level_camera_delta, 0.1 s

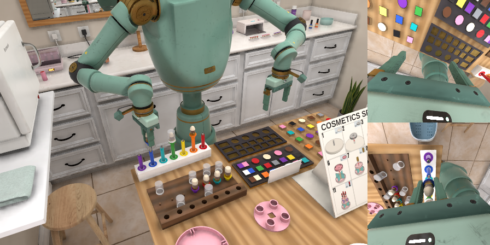R -160 559 732, 0 100 0, -59 0 81, 27. L 351 542 930, -1 100 0, -83 0 -56, 110. Base. Camera 713, -3 55 83, 100 6 0

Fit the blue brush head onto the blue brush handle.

R499504501500500500473 L500500500 B500500500
